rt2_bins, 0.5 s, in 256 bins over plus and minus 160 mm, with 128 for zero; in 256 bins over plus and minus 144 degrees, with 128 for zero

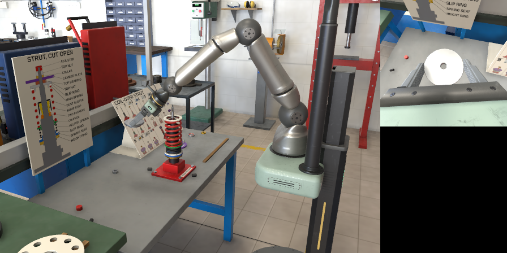R 650 242 1013, 69 25 -68, 34 -94 0, 82. Base. Camera -172 1387 1483, 41 -84 -34, -90 -44 -1

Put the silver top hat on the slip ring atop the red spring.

0 88 72 192 128 128 123 86 128 128 128
